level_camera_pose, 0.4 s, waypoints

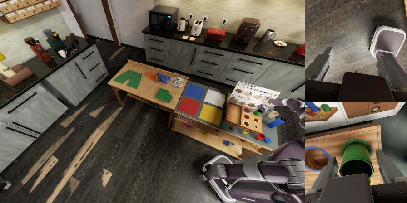R 1204 1209 656, 0 100 0, 89 0 -45, 80. L 351 949 40, 0 100 0, 88 0 47, 94. Base. Camera 1286, -2 82 57, 100 3 0
R801802414500600500589500455080 L588737260500600500588500547094 B500500500

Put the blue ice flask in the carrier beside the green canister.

R802784413500600501589500455080
